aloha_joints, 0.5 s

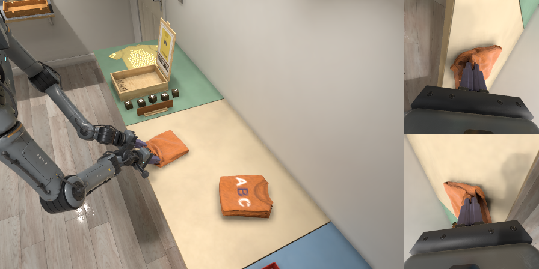R joints 11 19 -63 72 21 -27 -46, 483 -79 843, 73 18 -67, -66 -8 -74, 3. L joints 19 12 -83 66 39 -43 -32, 460 38 845, 74 0 -67, 67 8 74, 5. Torso joints 727. Base. Camera 222 -883 1861, 38 59 -71, 87 -49 5
[0.329, 0.213, -1.455, 1.150, 0.689, -0.750, -0.561, 0.06, 0.196, 0.339, -1.103, 1.252, 0.374, -0.471, -0.802, 0.04, 0.727, 0.000, 0.000, 0.000]

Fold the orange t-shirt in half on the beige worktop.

[0.319, 0.236, -1.469, 1.181, 0.696, -0.742, -0.572, 0.08, 0.169, 0.339, -1.113, 1.279, 0.424, -0.490, -0.816, 0.00, 0.727, 0.000, 0.000, 0.000]
